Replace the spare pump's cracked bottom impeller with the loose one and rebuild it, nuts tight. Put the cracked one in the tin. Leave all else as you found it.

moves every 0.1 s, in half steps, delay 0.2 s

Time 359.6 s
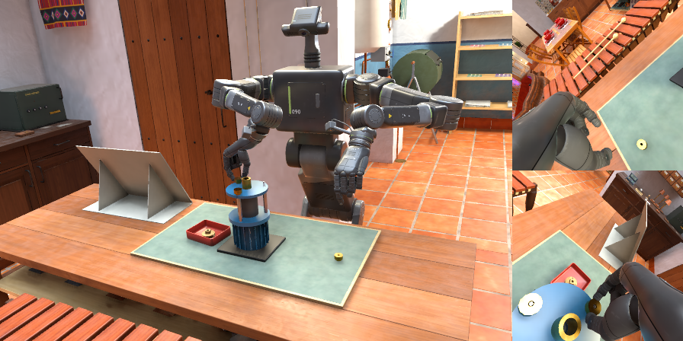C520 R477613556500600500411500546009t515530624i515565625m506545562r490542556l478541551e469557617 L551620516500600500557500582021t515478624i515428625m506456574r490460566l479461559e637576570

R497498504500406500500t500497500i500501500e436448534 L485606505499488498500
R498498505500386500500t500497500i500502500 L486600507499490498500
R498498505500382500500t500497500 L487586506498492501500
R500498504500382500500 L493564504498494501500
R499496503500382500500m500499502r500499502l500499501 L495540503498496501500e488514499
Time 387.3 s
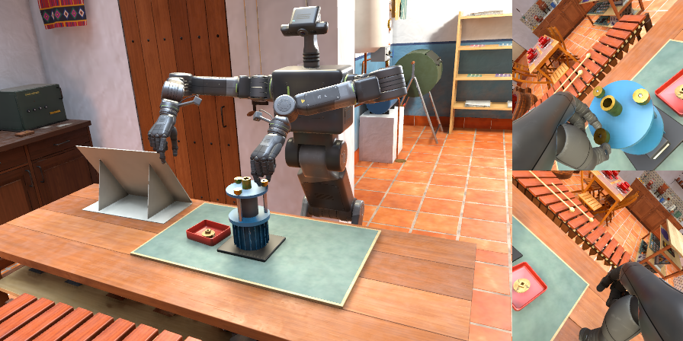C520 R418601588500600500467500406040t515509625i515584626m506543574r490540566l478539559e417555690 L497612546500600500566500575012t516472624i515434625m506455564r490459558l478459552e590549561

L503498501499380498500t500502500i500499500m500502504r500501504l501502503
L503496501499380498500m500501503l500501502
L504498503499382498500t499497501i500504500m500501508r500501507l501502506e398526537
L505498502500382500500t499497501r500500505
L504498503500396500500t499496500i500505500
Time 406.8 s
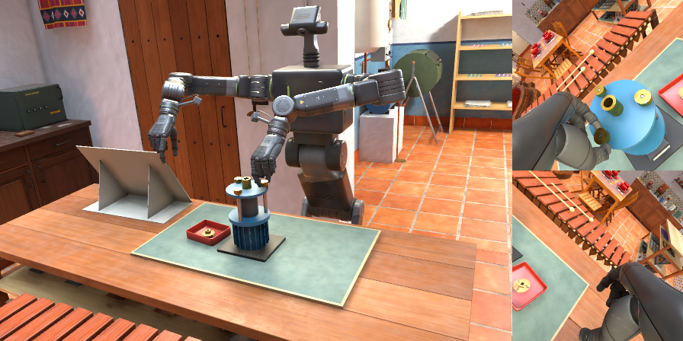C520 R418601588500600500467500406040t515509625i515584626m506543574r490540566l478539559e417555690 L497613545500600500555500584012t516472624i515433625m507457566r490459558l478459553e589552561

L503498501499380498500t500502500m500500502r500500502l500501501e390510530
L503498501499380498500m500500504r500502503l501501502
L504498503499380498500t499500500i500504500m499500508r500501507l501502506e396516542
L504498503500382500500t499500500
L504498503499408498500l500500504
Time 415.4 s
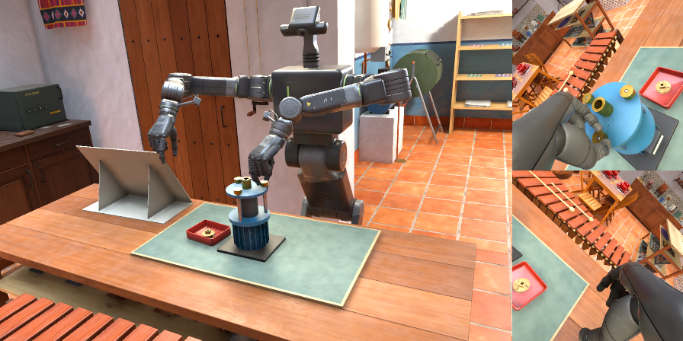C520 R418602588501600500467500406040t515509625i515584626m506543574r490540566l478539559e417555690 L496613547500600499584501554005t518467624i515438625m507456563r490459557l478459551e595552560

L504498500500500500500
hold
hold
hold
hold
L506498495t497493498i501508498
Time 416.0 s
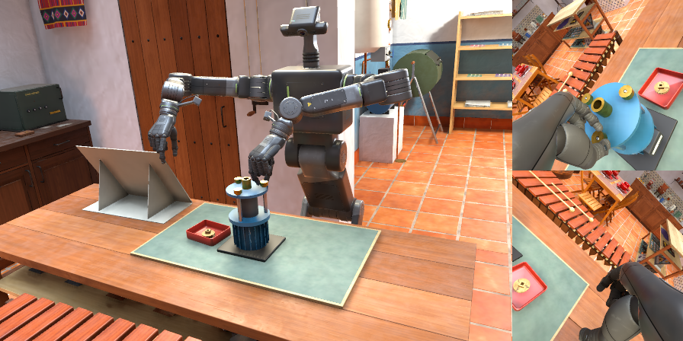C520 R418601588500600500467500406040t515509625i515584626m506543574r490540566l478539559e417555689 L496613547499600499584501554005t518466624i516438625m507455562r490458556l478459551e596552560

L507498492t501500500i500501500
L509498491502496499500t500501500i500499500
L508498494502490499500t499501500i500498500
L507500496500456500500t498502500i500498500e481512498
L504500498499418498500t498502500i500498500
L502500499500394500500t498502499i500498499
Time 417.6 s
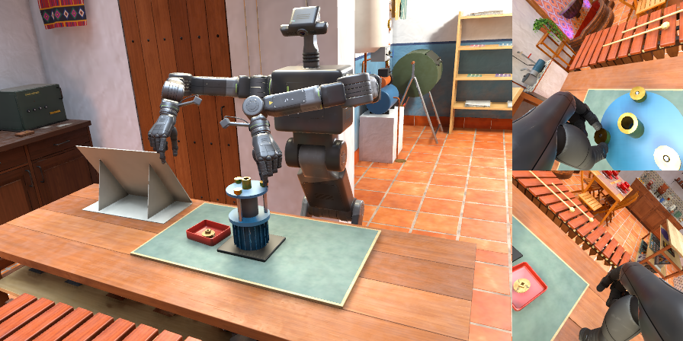C520 R418601588500600500467500406040t515509625i515584626m506543574r490540566l478539559e417555690 L496613546499600500475500597008t512469624i516436624m507456567r490459559l479460554e569553565

L504498500500596500500t505491498r500499498
L504498500500614500500t503492498i501506499r500499499e598502481
L503498501501614502500
L503498501500606500500t498490497i502509498e579508492
L502498499501596502500t497489497i502511497e559500498
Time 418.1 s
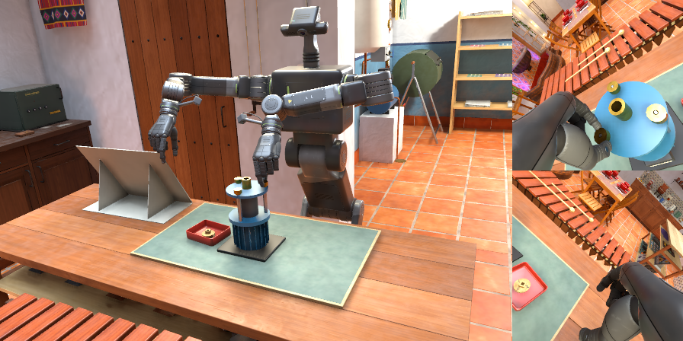C520 R418601588500600500467500406040t515509625i515584626m506543574r490540566l478539559e417555690 L497613546500600500531500595009t518469624i515434625m507455563r490458556l478458551e583553561

L502496499499564503500t496488496i502513496
L504496498499528503500t495487496i502515495
Lt495484495i502515495
hold
hold
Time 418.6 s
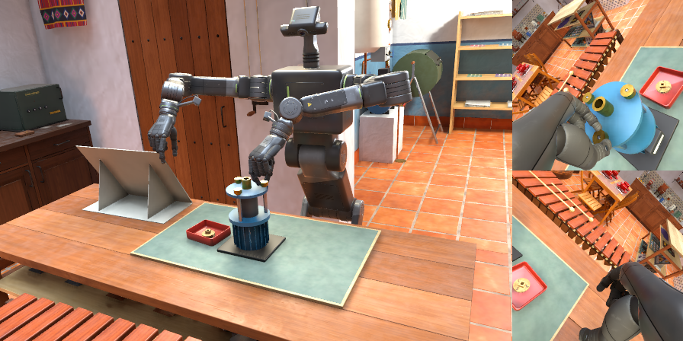C520 R418601588500600500467500406040t515509625i515584626m506543574r490540566l478539559e417555690 L496613546500600499584501554006t519467624i515437624m507455563r490457556l478458551e596554560

L504498500500500500500
Lt495485495
hold
L504498498
Lt496491497i502510497
L504498496t499498499i500502499
L506498495502496499500t500501500i500499500
L506498495t500501500i500498500
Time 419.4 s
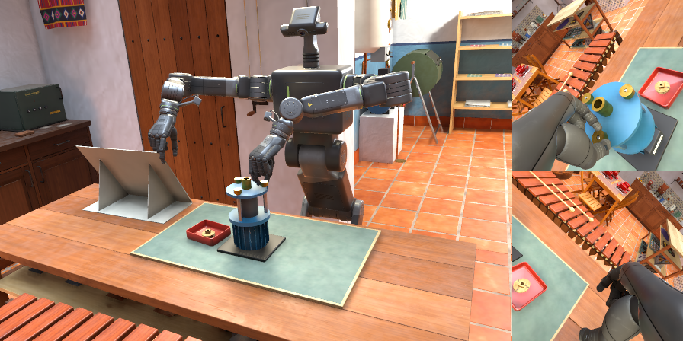C520 R418601588500600500467500406040t515509625i515584626m506543574r490540566l478539559e417555690 L496613546499600499584501554006t519467624i515437624m507455563r490457556l478458551e596554560

L505498497502484499500t499501500i500498500e493506499
L505498497500448500500t499502500i500498500e477514498
L504500500500414500500i500498500
L501500502500392500500t499501500
L499498503500384500500t496499500i500500501m499501512r500502510l501503508e403490512
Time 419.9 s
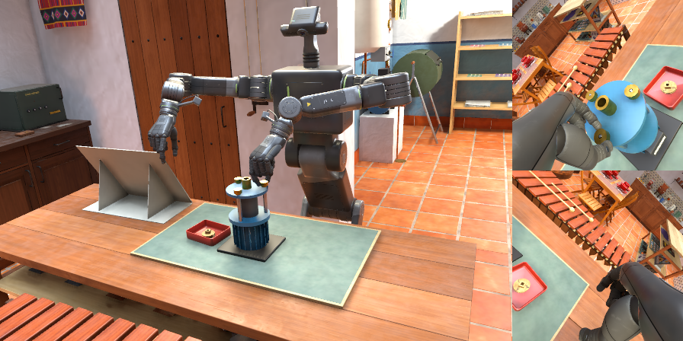C520 R418601588500600500467500406040t515509625i515584626m506543574r490540566l478539559e417555690 L497613546500600500575500566011t520470624i515433625m507455563r490457556l478458551e595555560

L499498503500380500500t496497500i500502501
L503496501499390498500t497501500e398498524
L503498501499428498500i500505500
L504496500499468498500t500498499i500503499
L505498502t501490498i501509498m500500498r500500498l500499499
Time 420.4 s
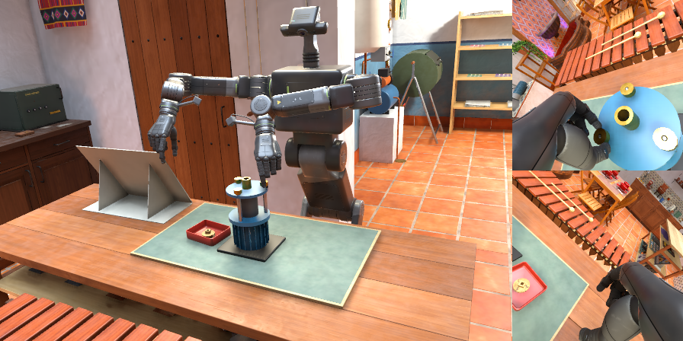C520 R418602588500600500467500406040t515509625i515584626m506543574r490540566l478539559e417555690 L496613546499600500489500599011t515471624i515433626m506457574r490460565l479461559e573555563

Lt501483495i502515495m500500497r500500497l501500497
Lt501482494i502517494
Lm500500497r500500497l501499497
L503498501500508500500t501483495m500500497r500500497l501500497
L503498501500546500500m500500497
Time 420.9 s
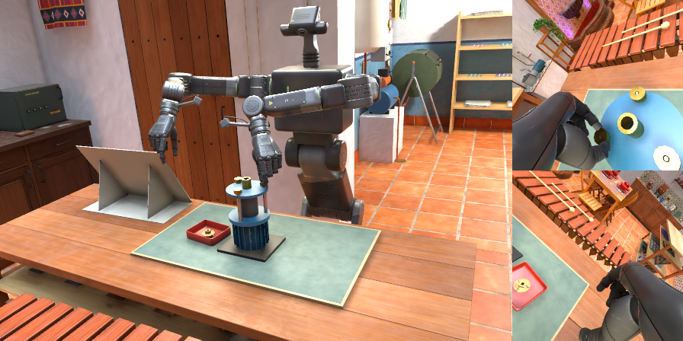C520 R418601588500600500467500406040t515509625i515584626m506543574r490540566l478539559e417555690 L496613545500600500475500597008t516469624i516436625m506456572r490459564l479461557e569555565

L504498500500588500500m500500497r500500497l500500498e580494481
L504498500501612502500
L503498501501616502500t496483494i503517494m500500497r500499497l500499498e599508484
L503498501500612500500
L504498500498604501500t492486495m500500497r500499498e567506496
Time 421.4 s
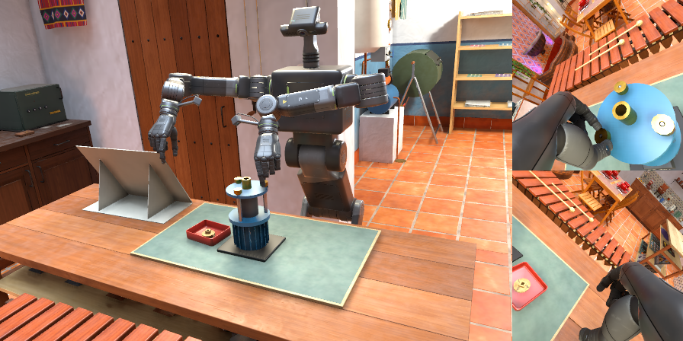C520 R418601588500600500467500406040t515509625i515584626m506543574r490540566l478539559e417555690 L496613545500600500525500597007t521468624i515436625m506456568r490460559l479460553e582554561

L508498498499574503500i503517494m500500497l500499499
L512496492499532503500t496487496i502513496m500499498r499499499
hold
L509496491500500500500
Lt494487495i502515495m500499499r500499499l500499499
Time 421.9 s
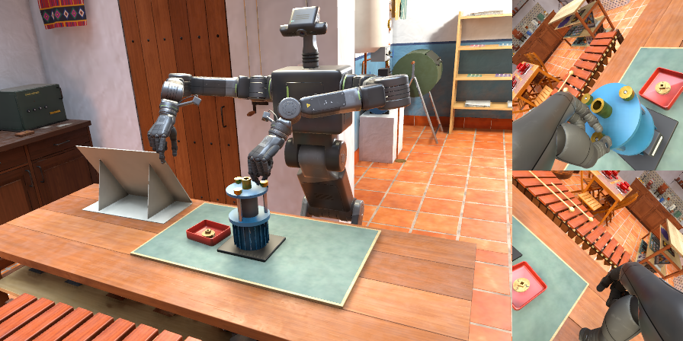C520 R418602588501600500467500406040t515509625i515584626m506543574r490540566l478539559e417555690 L495613547499600499584501555001t522464623i516439624m506456563r490458557l479459551e596556560

hold
L504498500500500500500
hold
hold
hold
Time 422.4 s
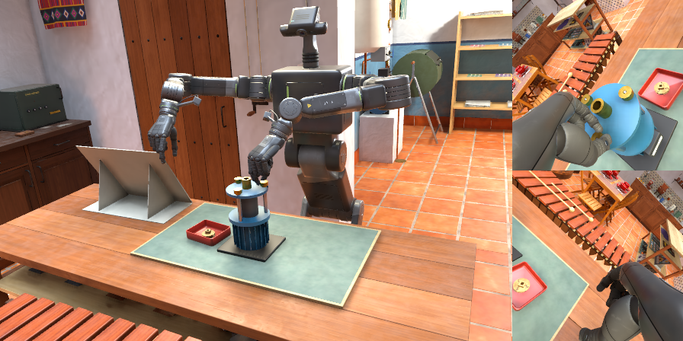C520 R418601588500600500467500406040t515509625i515584626m506543574r490540566l478539559e417555689 L495613547499600499585501553000t523461622i516440624m506454562r490457556l478458550e596556560

hold
L511498495t494494498i502513496m500501501l500500501
L513498491501496497500t494504501i501504499m500502503r500501504l500500503
Lt493516503i500493501m500500506r500502508l501502506
Lt491521503i499489501m500501510r500502506l501502505
L513500494500496500500t490524504i499488501m500500509l500501503
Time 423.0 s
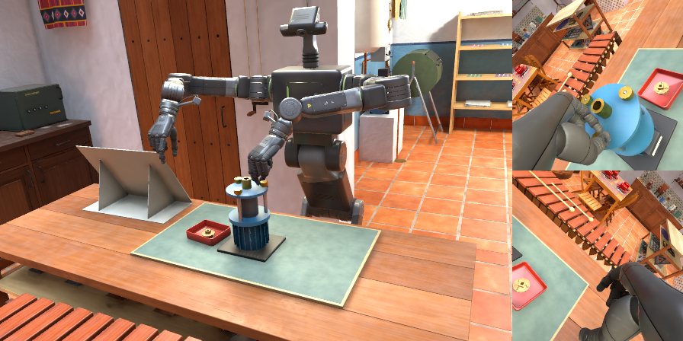C520 R418602588501600500467500406040t515509625i515584626m506543574r490540566l478539559e417555690 L495613547499600500584501554000t524458621i516439625m506456564r490458558l478458552e596556560

L513500494t488521502i499493500r500500502l500500502
L504486498t497507500i500498500r500500502l500500502
L499470503t501499500m500500501r500500502
L501450502t502496500r500500502
L513444498t502500500i500497500l500501501
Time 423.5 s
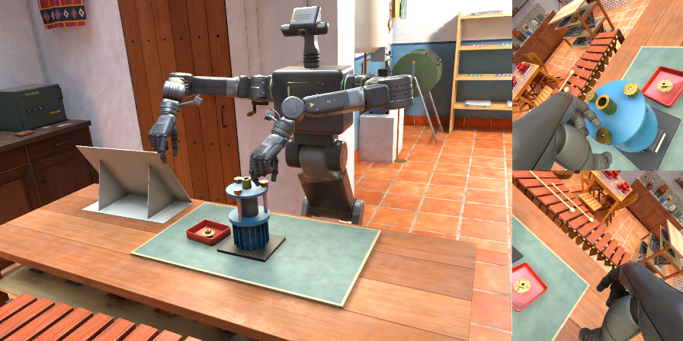C520 R419601588500600500467500406040t515509625i515584626m506543574r490540566l478539559e417555689 L497611545499600500583501555025t513482624i515428625m506456574r490459564l478460558e597556560

L539452483500494500500t501507500i500491500
L566470472500490500500t501511500i500488500e550484507
L588488461500486500500t500509500l501500501e567492509
L596496455500484500500i500496500e575502512
L600500453500484500500e574506515
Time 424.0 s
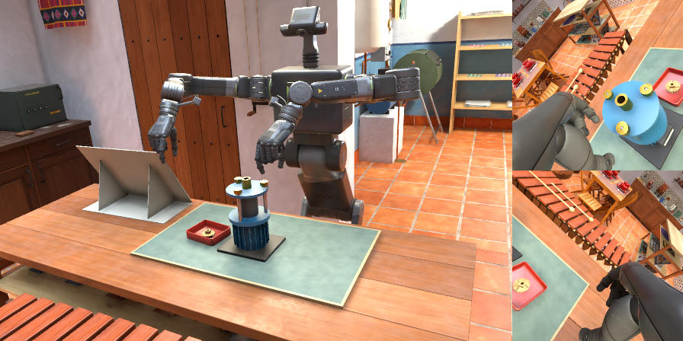C520 R418601588500600500467500406040t515509625i515584626m506543574r490540566l478539559e417555690 L505601541500600499581501559035t515487624i515418626m506456574r490460566l478461559e603551561

L600498453500484500500
L599500456500484500500
L599500456502482499500
L599500456502482499500
L600500453500484500500
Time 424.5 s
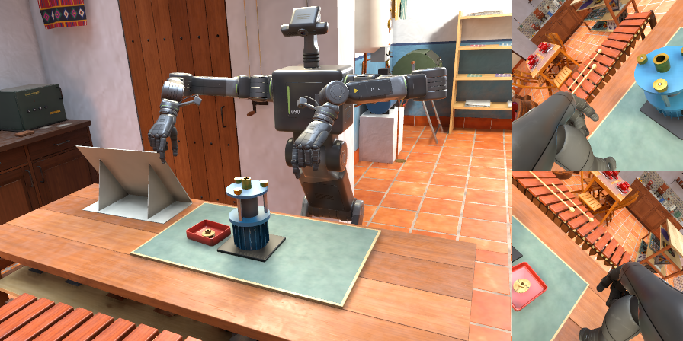C520 R418601588500600500467500406040t515509625i515584626m506543574r490540566l478539559e417555690 L530601528499600499571501570039t515490624i515416626m506456574r490459566l479461560e623553564

L591500458500486500500e551506526
L578498464500488500500
L558496473499490498500
L539498483499494498500
L519498493500496500500
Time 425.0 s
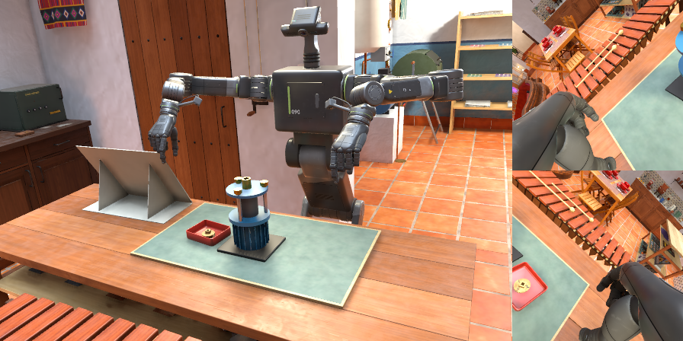C520 R418601588500600500467500406040t515509625i515584626m506543574r490540566l478539559e417556690 L551601517499600500562500578039t515490624i515416626m506456574r490459566l479461560e638556571

L508498498500498500500
hold
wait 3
L499500503
L497500504
hold
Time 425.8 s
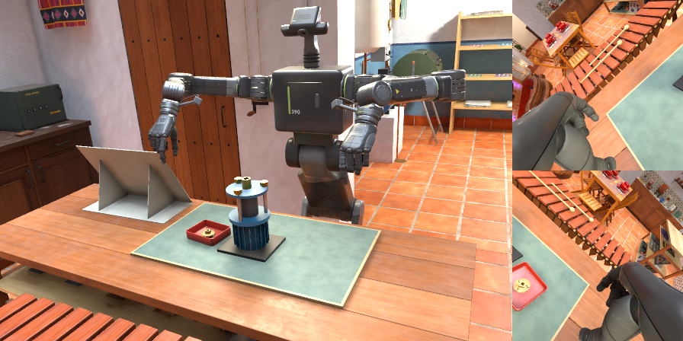C520 R418601588500600500467500406040t515509625i515584626m506543574r490540566l478539559e417555690 L556601515500600500560500580039t515490624i515416626m506456574r490459566l479461560e640556572

hold
hold
hold
hold
hold
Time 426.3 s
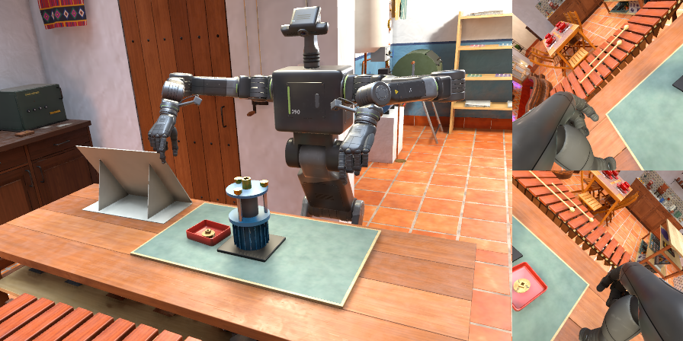C520 R418601588500600500467500406040t515509625i515584626m506543574r490540566l478539559e417555690 L555602515500600500560500580039t515490624i515416626m506456574r490459566l479461560e640556572

hold
hold
hold
hold
hold
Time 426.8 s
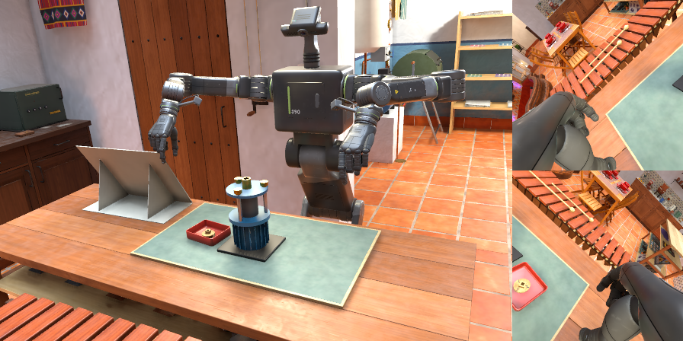C520 R418601588500600500467500406040t515509625i515584626m506543574r490540566l478539559e417555690 L555602515500600500560500580039t515490624i515416626m506456574r490459566l479461560e640556572

done
